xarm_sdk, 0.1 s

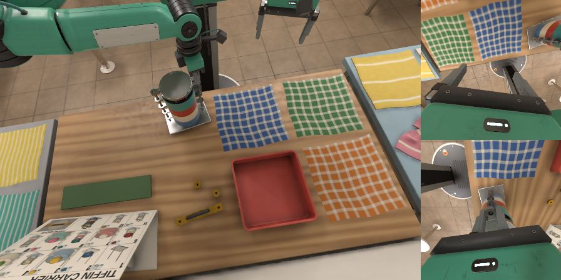R 376 -50 236, 0 0 -100, 98 18 0, 23. L 375 208 350, 0 -1 -100, -36 -93 1, 110. Base. Camera 816 -29 763, -36 -1 -93, 14 99 -6
right.set_servo_cartesian([375.6, -49.7, 236.0, -179.9, -0.1, 100.2])
right.set_gripper_position(180)
left.set_servo_cartesian([375.5, 207.5, 350.2, 179.5, 0.0, -20.8])
left.set_gripper_position(850)
base.move(0.0, 0.0, 0.0)

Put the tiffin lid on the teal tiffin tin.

right.set_servo_cartesian([375.6, -49.8, 230.3, -180.0, 0.2, 100.2])
right.set_gripper_position(0)
left.set_servo_cartesian([375.4, 207.7, 350.1, 179.5, 0.0, -20.8])
base.move(0.2, 0.1, 0.0)
